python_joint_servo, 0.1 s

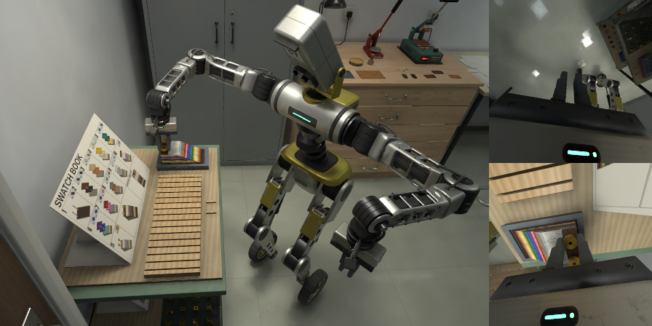R joints 113 72 -115 100 -84 85 153, 420 -389 105, 0 0 -100, 81 -59 0, 24. L joints 113 72 -102 97 98 -99 25, 419 400 178, 0 0 -100, 1 -100 0, 14. Torso joints 397. Base. Camera 958 520 915, -56 -51 -65, -70 71 5
right.servo_j([1.967, 1.256, -2.011, 1.752, -1.466, 1.487, 2.671])
right.gripper.move(0.024)
left.servo_j([1.969, 1.261, -1.779, 1.689, 1.711, -1.727, 0.433])
left.gripper.move(0.014)
torso.move(0.397)
base.move(0.000, 0.000, 0.000)

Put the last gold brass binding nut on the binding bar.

right.servo_j([1.962, 1.252, -2.009, 1.754, -1.473, 1.489, 2.730])
right.gripper.move(0.035)
